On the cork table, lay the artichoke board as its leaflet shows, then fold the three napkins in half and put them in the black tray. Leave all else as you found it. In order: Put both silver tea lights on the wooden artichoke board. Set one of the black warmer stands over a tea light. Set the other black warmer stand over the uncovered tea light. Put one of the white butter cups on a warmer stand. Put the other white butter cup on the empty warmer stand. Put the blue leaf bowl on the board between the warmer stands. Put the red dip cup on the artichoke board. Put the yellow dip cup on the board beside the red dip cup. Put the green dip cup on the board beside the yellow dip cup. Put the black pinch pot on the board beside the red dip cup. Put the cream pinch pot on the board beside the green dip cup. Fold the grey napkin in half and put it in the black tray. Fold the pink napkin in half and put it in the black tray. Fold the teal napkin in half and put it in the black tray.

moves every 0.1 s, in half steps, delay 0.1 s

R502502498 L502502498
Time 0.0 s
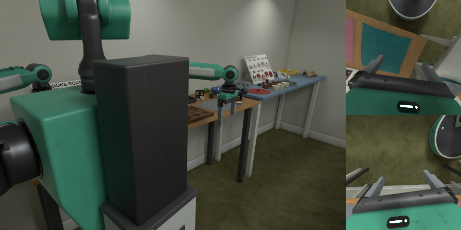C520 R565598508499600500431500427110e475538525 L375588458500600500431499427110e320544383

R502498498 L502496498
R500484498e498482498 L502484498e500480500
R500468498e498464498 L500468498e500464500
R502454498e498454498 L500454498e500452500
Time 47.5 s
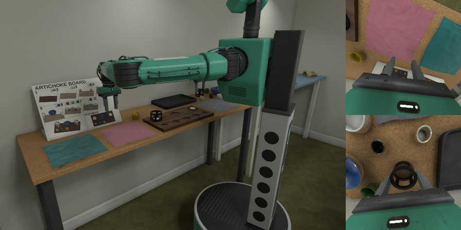C520 R557614710500600500422500437072e644539683 L418596533500600499432500427046e459533449

R498418486e502472502
R495420468
R487444441
R479472416
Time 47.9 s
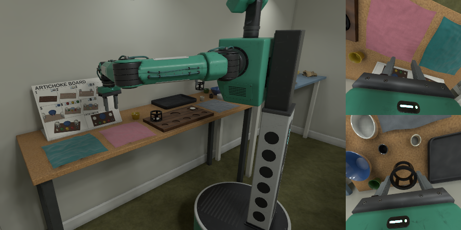C520 R556598706500600500422500437072e646534683 L418596533500600499432500427046e459532449

R477492404
R476500400
R476502400
R476500400e473496506
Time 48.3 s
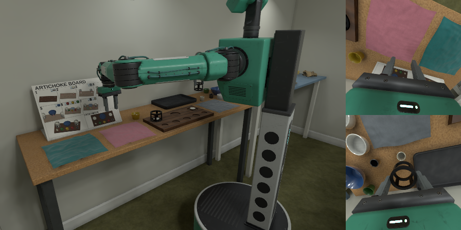C520 R551596686500600500422500437072e645534683 L418596533500600499432500427046e459532449

R477500402
R477500402
R476500400
R476500400
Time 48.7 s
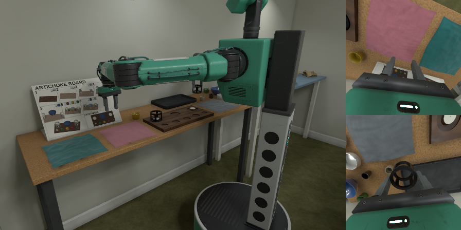C520 R546596666500600500422500437072e639535684 L418596533500600500432500427046e459533449

R477500402
R477500402e438500504
R477500402
R477500402
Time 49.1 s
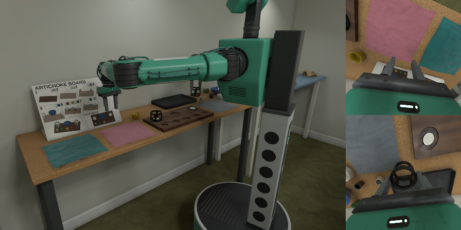C520 R541596646500600500422500437072e628536685 L418596533500600499432500427046e459533449

R477502404
R477502402
R479510406e415508487
R483520416e421510484
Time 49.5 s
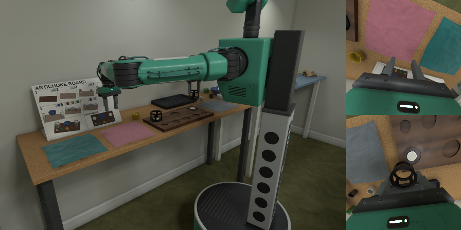C520 R536597625500600500422500437072e611538684 L417596532500600499432500427046e459532449

R489538443
R496552472
R501548492
R502536500
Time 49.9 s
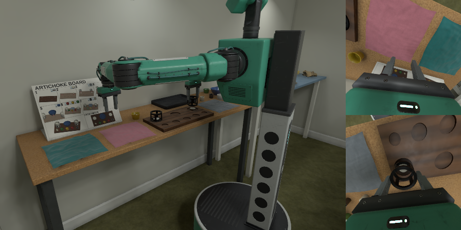C520 R534605615500600500422500437072e600542681 L417596532500600500432500427046e459533449

R502518502
R502506500
hold
hold
hold
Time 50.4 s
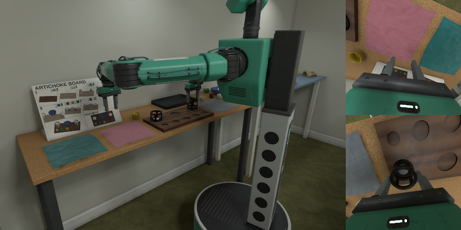C520 R534609615500600500422500437072e600545681 L417596532500600500432500427046e459533449

hold
hold
R504500501
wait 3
R502506498
R504514497
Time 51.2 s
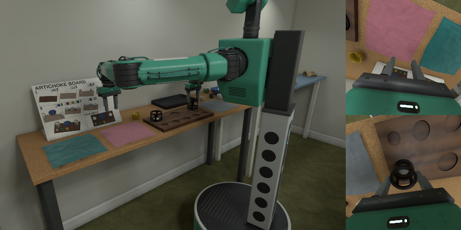C520 R534609615500600500422500437072e600545681 L417596532500600500432500427046e459533449

R504518497
R502518500
R502514500
R502510500
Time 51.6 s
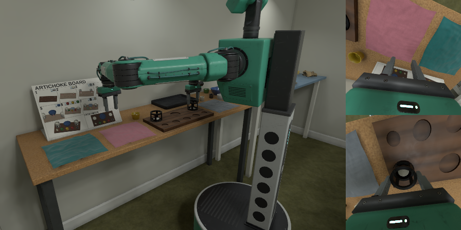C520 R534612615500600500422500437072e600547680 L417596532500600500432500427046e459533449

hold
hold
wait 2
R504504501500500500516
hold
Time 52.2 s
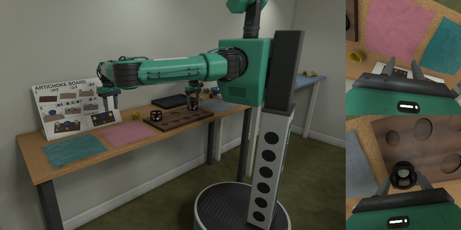C520 R534614615500600500422500437072e600548680 L417596532500600500432500427046e459533449

hold
hold
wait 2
R502488500
R502470500
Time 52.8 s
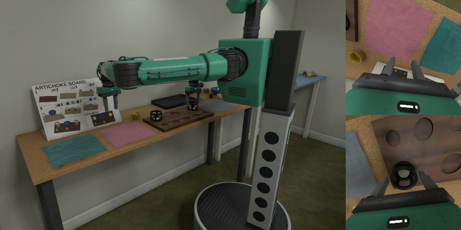C520 R534614615500600500422500437088e600548680 L417596532500600500432500427046e459533449

R502452500e499468504
R509442505
R529444520
R554456536
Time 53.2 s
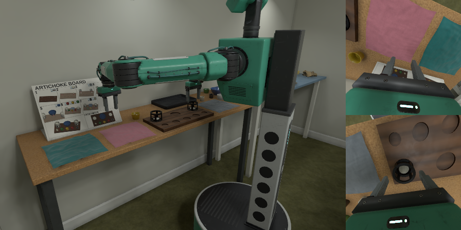C520 R535605616500600500422500437088e601543681 L417596532500600500432500427046e459532449

R572474549
R580492556
R582502558
R582502558
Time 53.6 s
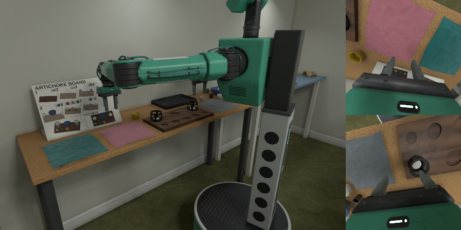C520 R548598625500600500422500437088e620539684 L418596532500600500432500427046e459532449

R582502558
R582502556
R582504556
R582502558
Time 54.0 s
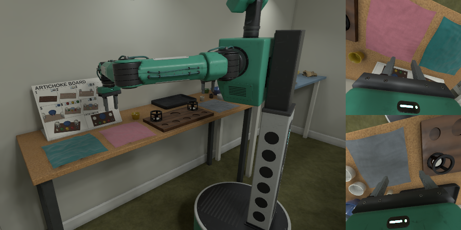C520 R564599637500600500422500437088e646536682 L418596532500600500432500427046e459532449

R582502558
R582502556500500500503
R582504556
R582502556
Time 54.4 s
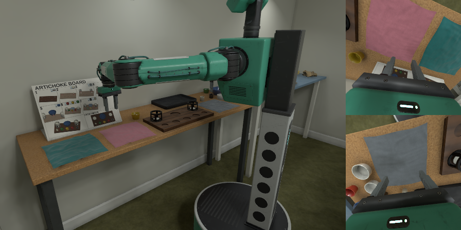C520 R581599650500600500422500437091e671533674 L418596533500600500432500427046e459532449

R582502556e586484442
R582502556e580492441
R580502556
R580502556
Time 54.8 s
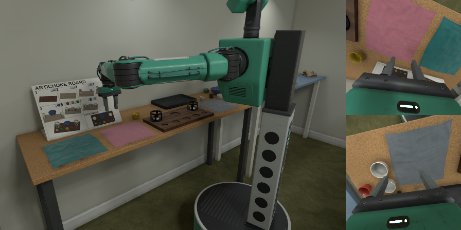C520 R598599662500600500422500437091e690529661 L418596533500600500432500427046e459533449

R577512555
R570520548
R549538531
R525552516
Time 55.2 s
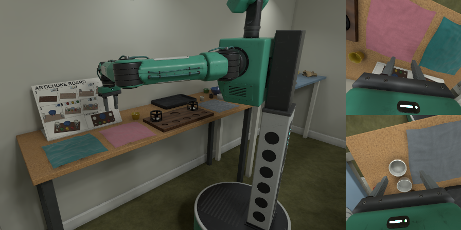C520 R613601673500600499422499437091e701526649 L418596533500600500432500427046e459533449

R507550505e495504509
R502536500
R500518498
hold
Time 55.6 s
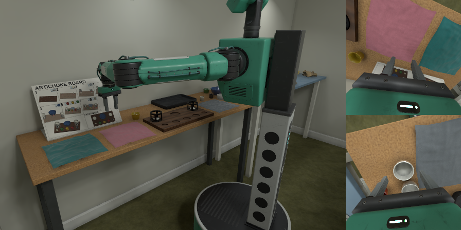C520 R616610676500600500422500437091e701526650 L418596533500600499432500427046e459533449

hold
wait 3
R500502498
hold
hold
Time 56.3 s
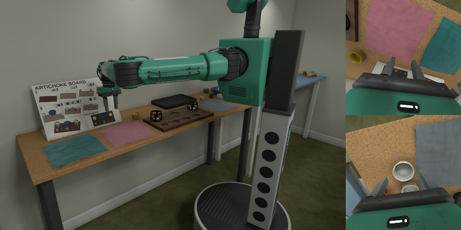C520 R616611676500600500422500437091e701526650 L418596533500600499432500427046e459533449

hold
R502514498
R500528498500500500497
R500542498
R502546498
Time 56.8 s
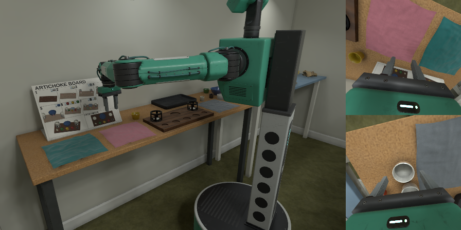C520 R616615676500600500422500437088e699526652 L418596533500600500432500427046e459533449

R502540498
R500528498
R502516498
hold
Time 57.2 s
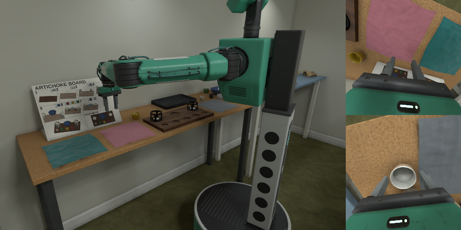C520 R616622676500600500422500437088e697526654 L418596533500600499432500427046e459533449

hold
R500500498500500500493
hold
R500500500500500500493
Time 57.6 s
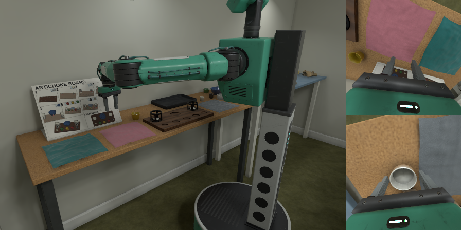C520 R616622675500600500422500437081e697526654 L418596533500600499432500427046e459533449

hold
R502502498502500500493
R502502498
R502502498500500500500
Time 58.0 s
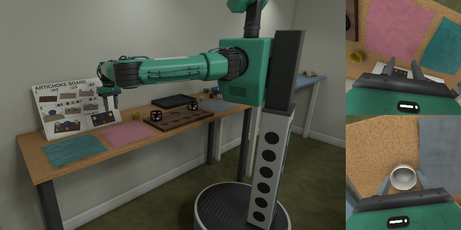C520 R616622676500600500422500437071e697526654 L418596533500600499432500427046e459533449

hold
R502502498500500500493
R502502498500500500504
hold
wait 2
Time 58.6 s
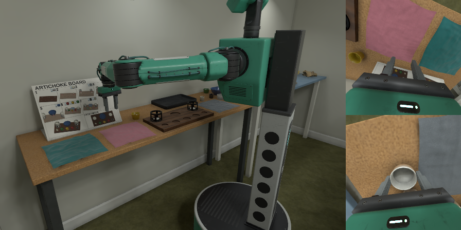C520 R616622675500600500422500437071e697526654 L418596533500600499432500427046e459533449

R500486498
R500468498
R500446498e517502481
R500430498e521506477
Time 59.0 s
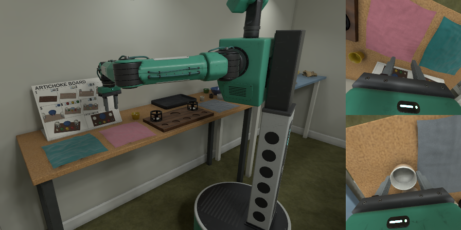C520 R616618675500600500422500437071e698526653 L418596533500600499432500427046e459533449

R493416493
R484410486
R463422471500498500500
R443442456
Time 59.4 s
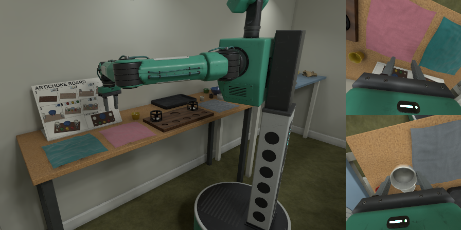C520 R614600674500600500422500437071e702526649 L418596533500600499432500427046e459533449

R426470443500496500500
R419490438500494500500
R417498434500494500500
R417500434500494502500
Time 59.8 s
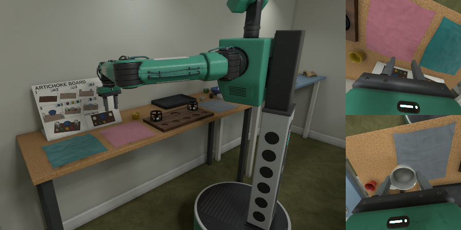C520 R598594662500600500424501435071e693528658 L418596533500600499432500427046e459533449

R417500436500492502500
R417500436498492500500
R417500436498492500500e382514563
R417502436500492500500e375510556
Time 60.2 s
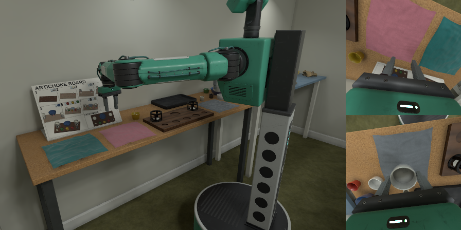C520 R581594648500600500428500431071e673532673 L418596533500600499432499427046e459533449

R417500436500490502500
R417500434500490502500
R417500434500492502500
R417500436500492500500
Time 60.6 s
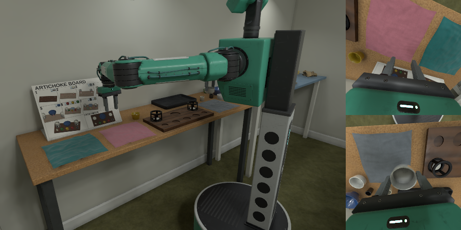C520 R563594635500600500432500426071e647534682 L418596533500600499432500427046e459533449

R419500436500490500500
R419500436500490500500e368502500
R419502436500490502500e371498490
R419500436498492502500
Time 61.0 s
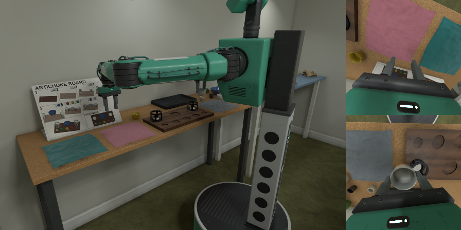C520 R546594622501600500437501422071e618537684 L417596533500600499432500427046e459533449

R419500436498492502500
R419500438500490500500
R419502438500490500500
R419500436500492502500
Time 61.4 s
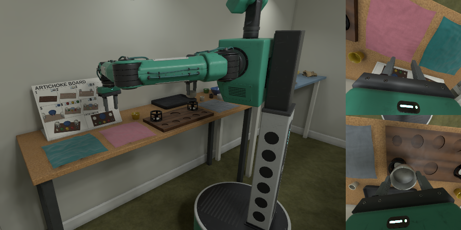C520 R528594608501600500443501418071e593538679 L417596532500600500432500427046e459533449

R419500436500492502500e399498449
R419500438500492502500e407494448
R419500438498492502500e412496443
R419500438498494502500
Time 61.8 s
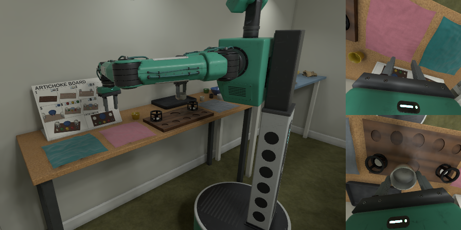C520 R511594595500600501448501415071e571538669 L417596532500600500432500427046e459532449

R419498438500494500500
R419502438500494500500
R419500438500494502500
R419500438
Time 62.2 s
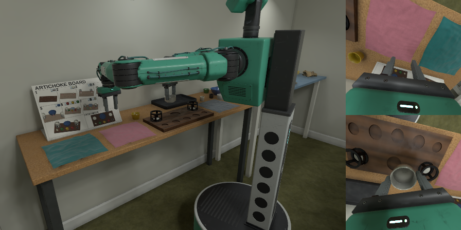C520 R494594581501600500451501413071e554539655 L417596532500600500432500427046e459532449

R422500439e437494423
R426506443e446494425
R445522458
R466542475
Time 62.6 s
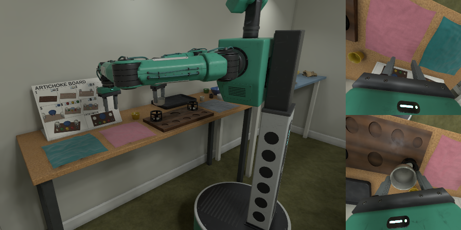C520 R477594569501600500452501412071e541538639 L417596532500600500432500427046e459532449

R487546492
R498538500
R502520502
hold
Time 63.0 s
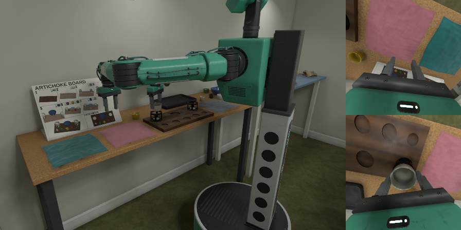C520 R474603567500600500452500412071e539543634 L417596532500600500432500427046e459532449

hold
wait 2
R505500503
hold
R505500503
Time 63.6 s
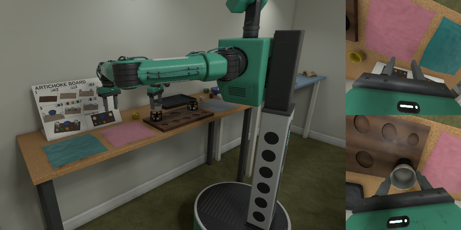C520 R474603567500600500452500412071e539543634 L417596532500600500432500427046e459532449

hold
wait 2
R502508500
R502514498
R502516498
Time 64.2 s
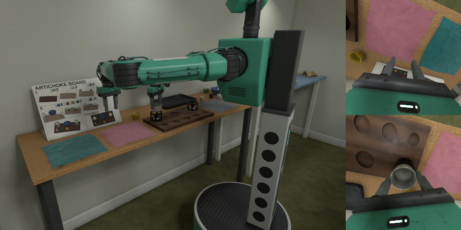C520 R474603567500600500452500412071e539544634 L417596532500600500432500427046e459532449

R502514500
R502512500
R502508500
hold
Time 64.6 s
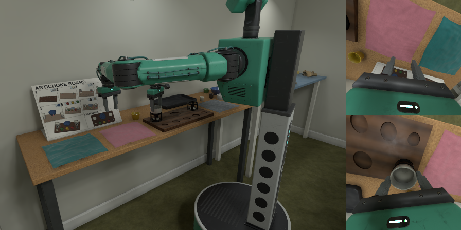C520 R474606567500600500452500412071e539545634 L417596532500600500432500427046e459532449

R504504501500498500500
hold
hold
R504504499500500500515
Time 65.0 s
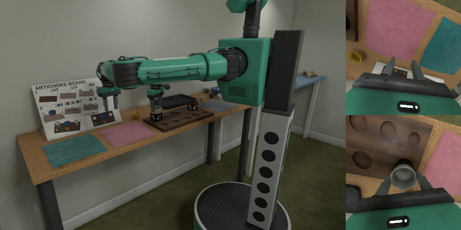C520 R474607567500600500453500412071e539546634 L417596532500600500432500427046e459532449

R504502499
hold
R502498502
hold
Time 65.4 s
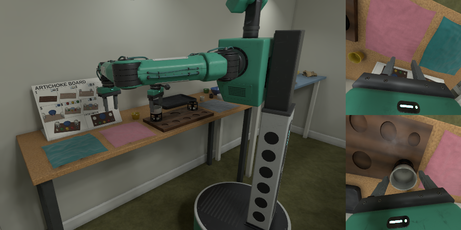C520 R474607567500600500453500412086e539546634 L417596532500600500432500427046e459532449

hold
hold
R502486500
R502470500
R504450501e496466503
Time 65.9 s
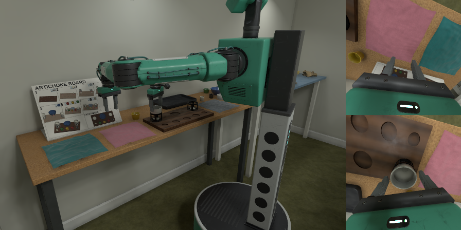C520 R474604567500600500453500412086e539544634 L417596532500600500432500427046e459532449

R509440507
R528442526
R550458547
R567480565500502500500
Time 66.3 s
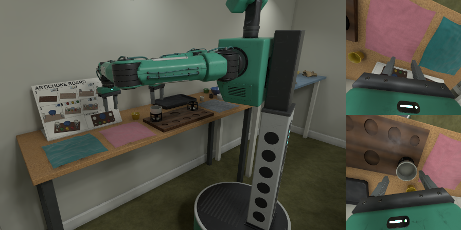C520 R479592572500600500453500412086e543538641 L417596532500600500432500427046e459532449

R572496570500504500500
R574504572500504498500e559496570
R574506570500504498500e565498569
R574506570500506500500e571498568
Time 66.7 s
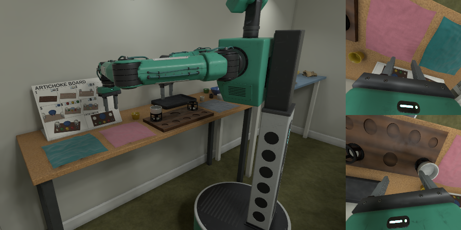C520 R492592584500600500451500413086e552538653 L417596532500600500432500427046e459532449

R574506572500508500500e575500563
R574504572500508498500e581498562
R574504572500508498500
R576506571500508498500
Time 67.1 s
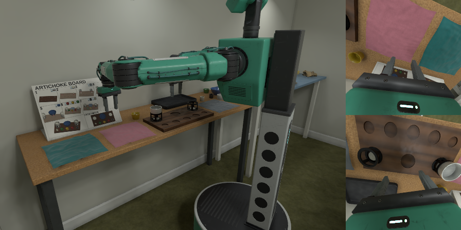C520 R507593599500600500446500416086e568538667 L417596532500600500432500427046e459532449

R574506572500508500500
R574506570500508500500
R576506569502508500500e595492538
R576504571502510498500e598488533
